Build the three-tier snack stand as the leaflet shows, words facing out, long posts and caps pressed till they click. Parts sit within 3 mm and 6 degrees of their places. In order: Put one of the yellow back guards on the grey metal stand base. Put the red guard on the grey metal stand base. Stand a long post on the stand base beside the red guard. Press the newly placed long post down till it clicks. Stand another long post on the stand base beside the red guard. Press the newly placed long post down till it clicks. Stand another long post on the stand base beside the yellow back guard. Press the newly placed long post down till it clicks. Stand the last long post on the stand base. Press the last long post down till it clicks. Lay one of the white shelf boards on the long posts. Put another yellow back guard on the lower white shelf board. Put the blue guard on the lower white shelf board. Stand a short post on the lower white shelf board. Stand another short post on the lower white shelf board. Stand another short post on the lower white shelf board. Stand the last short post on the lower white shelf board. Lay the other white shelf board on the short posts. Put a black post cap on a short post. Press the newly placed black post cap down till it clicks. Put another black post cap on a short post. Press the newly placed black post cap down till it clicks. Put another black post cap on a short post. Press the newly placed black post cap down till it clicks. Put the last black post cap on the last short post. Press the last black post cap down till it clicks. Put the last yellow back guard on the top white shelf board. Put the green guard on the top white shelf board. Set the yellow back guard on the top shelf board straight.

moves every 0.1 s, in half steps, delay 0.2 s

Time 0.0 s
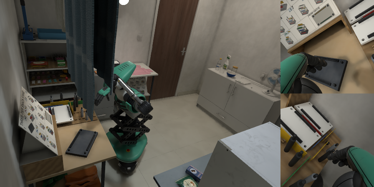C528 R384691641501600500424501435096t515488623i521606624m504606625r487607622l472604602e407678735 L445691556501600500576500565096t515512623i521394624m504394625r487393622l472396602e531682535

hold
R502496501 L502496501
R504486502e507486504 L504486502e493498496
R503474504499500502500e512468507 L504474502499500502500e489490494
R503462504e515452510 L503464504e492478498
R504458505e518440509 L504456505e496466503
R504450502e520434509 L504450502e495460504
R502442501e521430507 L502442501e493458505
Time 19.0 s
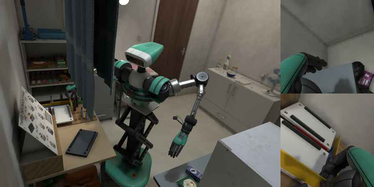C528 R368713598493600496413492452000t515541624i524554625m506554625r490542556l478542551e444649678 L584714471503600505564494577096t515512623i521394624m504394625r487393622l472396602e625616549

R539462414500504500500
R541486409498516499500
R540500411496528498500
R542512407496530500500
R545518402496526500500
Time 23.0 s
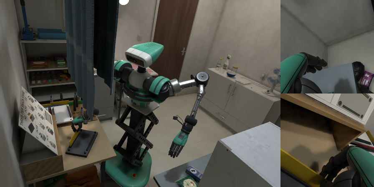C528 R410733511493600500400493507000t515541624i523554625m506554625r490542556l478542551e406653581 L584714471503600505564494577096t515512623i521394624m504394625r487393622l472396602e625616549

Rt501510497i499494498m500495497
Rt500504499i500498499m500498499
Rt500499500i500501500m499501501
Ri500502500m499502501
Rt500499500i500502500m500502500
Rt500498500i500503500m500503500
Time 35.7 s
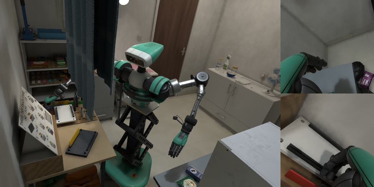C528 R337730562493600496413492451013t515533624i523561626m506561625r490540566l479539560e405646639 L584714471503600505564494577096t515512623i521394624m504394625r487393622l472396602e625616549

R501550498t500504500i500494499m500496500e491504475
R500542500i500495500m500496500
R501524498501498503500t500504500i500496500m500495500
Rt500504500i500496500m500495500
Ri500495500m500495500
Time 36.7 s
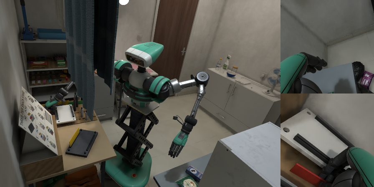C528 R338740562493600496414492450000t515538624i523553625m507554625r490540566l479539560e403647634 L584714471503600505564494577096t515512623i521394624m504394625r487393622l472396602e625616549

R499442502r500500497
R500436500i498493497m500494497r500500497l501501498
R500456500r500500497l500500498
hold
R500500500t502512496i499494498r500501497l500500498
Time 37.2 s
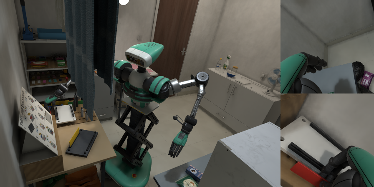C528 R337728562492600496414491450000t515540624i523553625m506553625r490540561l479540555e406645640 L584714471503600505564494577096t515512623i521394624m504394625r487393622l472396602e625616549

hold
hold
Rr499501498l500501499
R505486498
R516466495
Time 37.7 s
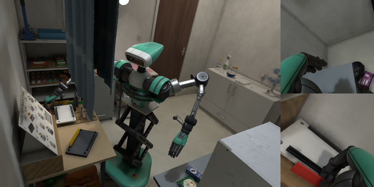C528 R337727562492600497414492450000t515539624i524553625m506553625r490541557l479540552e406645640 L584714471503600505564494577096t515512623i521394624m504394625r487393622l472396602e625616549

R527456492m499495498r500502499l500501499
R533466493498496499500
R535482494500488500500
R529490493500476500500
R537492490500466500500
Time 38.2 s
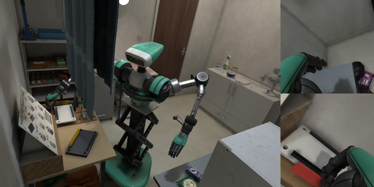C528 R343720560493600496415491449000t515540624i524553625m506553625r490543556l478541551e407644644 L584714471503600505564494577096t515512623i521394624m504394625r487393622l472396602e625616549

R557490487500462500500
R576486484500460500500
R585484480500460500500
R588484479500460500500
R591486478500458500500
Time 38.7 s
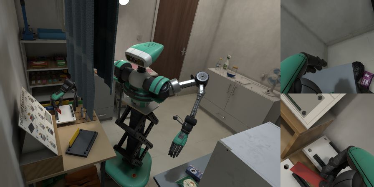C528 R357717557493600494434491425000t515540624i524553625m506553625r490543556l478541551e411645651 L584714471503600505564494577096t515512623i521394624m504394625r487393622l472396602e625616549

R591486478500458500500
R588486474500458500500
R585488472502460501500
R582490473503460499500
R578492473501458498500
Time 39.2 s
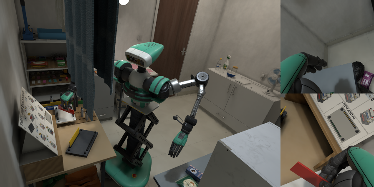C528 R380713551494600492465490407000t515540624i524553625m506553625r490543556l478541551e415645656 L584714471503600505564494577096t515512623i521394624m504394625r487393622l472396602e625616549

R574494471500458500500
R570496469500458500500
R566496469500460500500
R562498467500460500500
R561500466500460500500
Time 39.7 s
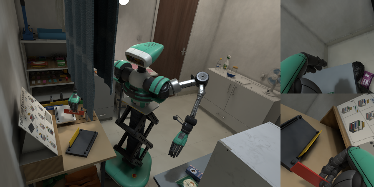C528 R399712545497600491501491400000t515540624i524553625m506553625r490543556l478541551e414645654 L584714471503600505564494577096t515512623i521394624m504394625r487393622l472396602e625616549

R556500466500458500500
R552502466500458500500e472488454
R548504464500460500500e473486448 Le499502502
R545504463497460501500e474486443
R542508463497460501500
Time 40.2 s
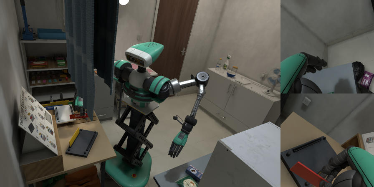C528 R415712535499600490540491409000t515540624i524553625m506553625r490543556l478541551e406642642 L584714471503600504564494577096t515512623i521394624m504394625r487393622l472396602e625615549

R538506463497460501500
R534512461500460500500t501512496i498493497
R530512460500460500500
R529514459499460502500
R528516456497460501500
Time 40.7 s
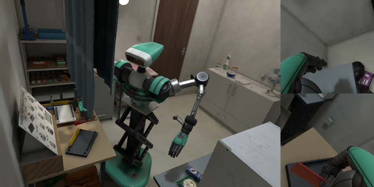C528 R424714527502599490567491426000t515539624i523553625m506553625r490543556l478541551e402642629 L584714471503600505564494577096t515512623i521394624m504394625r487393622l472396602e625616549

R530518452497460501500
R531518451499460502500e497512415
R531518451499460502500e503512413
R528516451499460502500e509516414
R524514458499460502500e513518423
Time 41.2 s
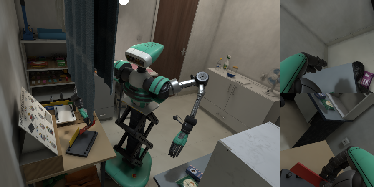C528 R433719514506599490590491458000t515539624i523552625m506553625r490543556l478541551e400646604 L584714471504600505564494577096t515512623i521394624m504394625r487393622l472396602e625616549

R518510471499460502500e515514433
R516514474499466502500e516514440
R520524467499474502500e519518442
R519538469500484500500e521524448
R513548480
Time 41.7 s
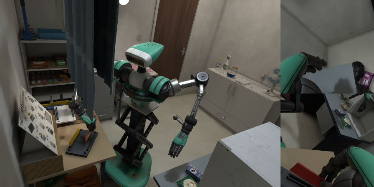C528 R438723505508599491599491489000t515539624i523552625m506553625r490543556l478541551e404650587 L584714471503600505564494577096t515512623i521394624m504394625r487393622l472396602e625616549

R505542491
R503524499
R500504500
hold
hold
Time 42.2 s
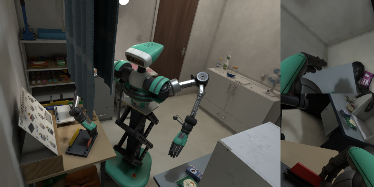C528 R440731502508599492599491491000t515539624i523552625m506553625r490543556l478541551e406655582 L584714471503600505564494577096t515512623i521394624m504394625r487393622l472396602e625616549

hold
hold
R501500498
hold
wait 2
R497502501493502501500
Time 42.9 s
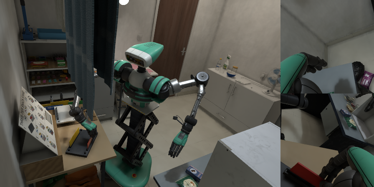C528 R441731502508599491599491491000t515539624i523552625m506553625r490543556l478541551e406655581 L584714471503600505564494577096t515512623i521394624m504394625r487393622l472396602e625616549

R495504502488504501500
R496504503489504499500
hold
hold
hold
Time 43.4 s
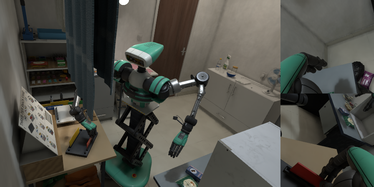C528 R440732501508599486599491490000t515539624i523552625m506553625r490543556l478541551e405655584 L584714471503600505564494577096t515512623i521394624m504394625r487393622l472396602e625616549

R502500501
R502504501501502503500
R501510503
R501514503
R500512504
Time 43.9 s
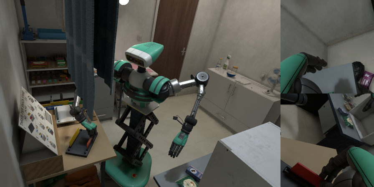C528 R440732502508599485599491489000t515539624i523552625m506553625r490543556l478541551e405656585 L584714470503600505564494577096t515512623i521394624m504394625r487393622l472396602e625616549

R500506504503500499500
R501504503505500498500
R501506498507500499500
R500508496509500500500
R498506495509500500500
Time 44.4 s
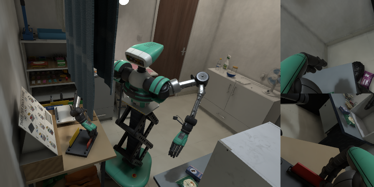C528 R440735502508599487599491489000t515539624i523552625m506553625r490543556l478541551e406657584 L584714471503600505564494577096t515512623i521394624m504394625r487393622l472396602e625616549

hold
R500500500
hold
hold
Rt501509497i499495498m500496498
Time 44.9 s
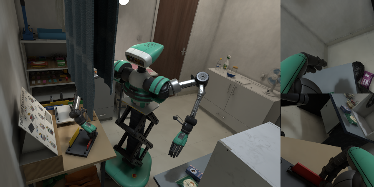C528 R440736502508599492599491488000t515539624i523552625m506553625r490543556l478541551e407657581 L584714470503600505564494577096t515512623i521394624m504394625r487393622l472396602e625616549

Rt500503499i500498499m500499499
Rt500499500i500501500m500501500
Rt500499500i500501500m500501500
R500500500t500498500i500502500m500502500
Rt500498500i500502500m500502500
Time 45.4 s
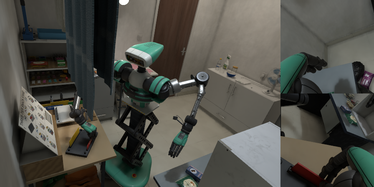C528 R440736502508599492599491488001t515538624i524554625m506555625r490543556l478541551e407657581 L584714471503600505564494577096t515512623i521394624m504394625r487393622l472396602e625616549

Rt500495500i500506500m500506500r500499501l500499501
Ri500506500r500499502l501498503
Rm500504500r500498506l501498505
Rr500499504
R500498500i500501500r500499507
R500488500l500500502
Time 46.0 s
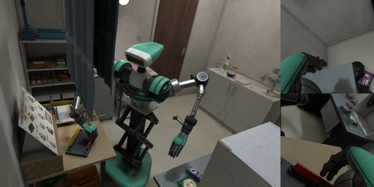C528 R440736502508599492599491488013t514533624i524560625m506561625r490542559l479539554e407657581 L584714471503600505564494577096t515512623i521394624m504394625r487393622l472396602e625616549

R500478500r500499503e496484500
R500472500r500500501l500500502e495480502
R495474504t500496500i500504500m501504500r500500501
R483478523501504498500t500491500i500509500m501509500l501500502
R470482548503506499500t501490500i500510500m500509500
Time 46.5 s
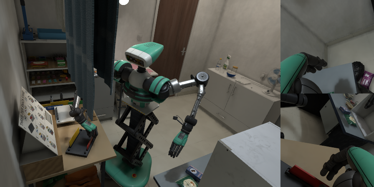C528 R440732502508599492599492488014t515532624i524561625m506562625r490540565l478539558e406654582 L584714471503600505564494577096t515512623i521394624m504394625r487393622l472396602e625616549

R454480571502510501500m500506500e473478576
R447476583502512501500t500497500e475472591
R443476590504514502500e480476598
R443476590504512500500e488480595
R442478589504512500500e495482595
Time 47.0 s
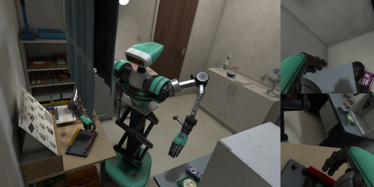C528 R431727515507600493598492482035t515522624i524572625m506571625r490540566l479539559e401650596 L584714470503600505564494577096t515512623i521394624m504394625r487393622l472396602e625616549

R442476589504512500500e502482591
R442478589504512502500
R442476589504512502500
R442476589504512500500
R442476589504512500500
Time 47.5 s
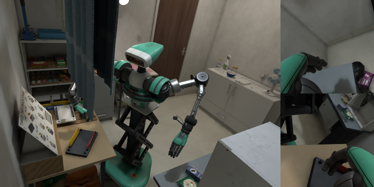C528 R416721537505600494595494471035t515522624i524572625m506572625r490540566l479539559e400646621 L584714470503600505564494577096t515512623i521394624m504394625r487393622l472396602e625616549

R443478587504512502500
R444478588504514502500
R443476590504514500500
R442476589504512500500
R442476589504512502500
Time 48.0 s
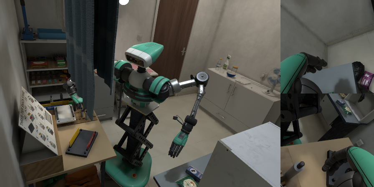C528 R401715560503600496591496460035t515522624i524572625m506572625r490540566l479539559e406645642 L584714471503600505564494577096t515512623i521394624m504394625r487393622l472396602e625616549

R443478587504512502500
R443478586504512502500
R446480580504512502500
R454488571504512502500
R463498557504510500500
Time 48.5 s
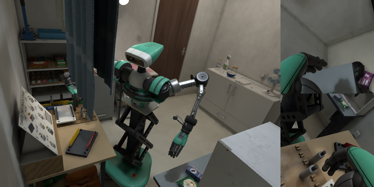C528 R386709583501600498586498450035t515522624i524572625m506572625r490540566l479539559e414644655 L584714471503600505564494577096t515512623i521394624m504394625r487393622l472396602e625616549

R474516541
R484530526
R493526510502500501500
hold
hold
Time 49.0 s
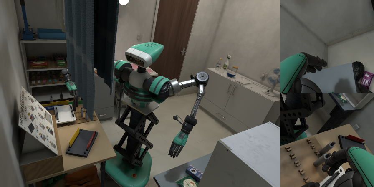C528 R378711596501600500583499444035t515522624i524572625m506572625r490540566l479539559e417644658 L584714471503600505564494577096t515512623i521394624m504394625r487393622l472396602e625616549

hold
hold
R500520500499500502500 Le492478485
R498542499
R498560499499500502500
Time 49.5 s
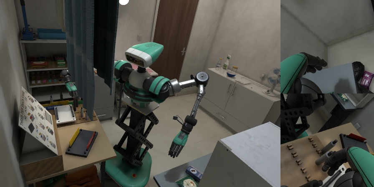C528 R377712596500600500583500444035t515522624i524572625m506572625r490540566l479539559e416644657 L584714471503600505564494577096t515512623i521394624m504394625r487393622l472396602e625615548

R498564499t500503500i500499500m500498500
R501558503t500505500i500497500m500495500
R502544501t500505500
R500524500t500504500i500496500m500495500
R500508500t500504500m500495500
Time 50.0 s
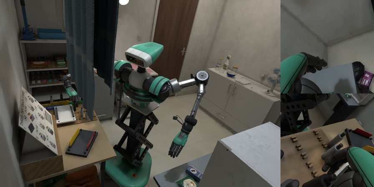C528 R377726596500600500583500444031t515524624i524571625m506569625r490540566l479539559e414645654 L584714471503600505564494577096t515512623i521394624m504394625r487393622l472396602e624613547

R500500500i500497500m500495500
Rt500504500i500497500m500495500
Rt500499500i500497500m499500500
R500496500i500497501m500501500
R500482500i500497501
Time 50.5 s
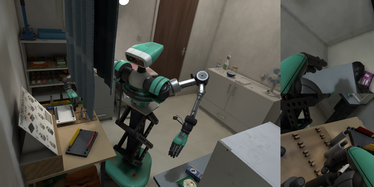C528 R377729596500600499583500444020t515529625i524565625m507563626r490540566l479539559e413646654 L584714471503600505564494577096t515512623i521394624m504394625r487393622l472396602e624613547

R500464500i500495500
R500448500i500493500
R500442500i500495500
R500460500t501506499i500498499m500497499r500500499
Rt501508499r500500497l500500498
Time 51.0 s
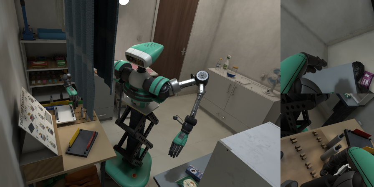C528 R377721596499600499583500444020t515527624i524560626m507564626r490540566l479539559e415645656 L584714471503600505564494577096t515512623i521394624m504394625r487393622l472396602e624613547

hold
Rt500507499i499496499m500497499r500500497l500500497
R501496498t501508498i499494498m500496498r500500497
R506478489r500500497l501501498
R511460474t501509498m499495499r500500497l501501498
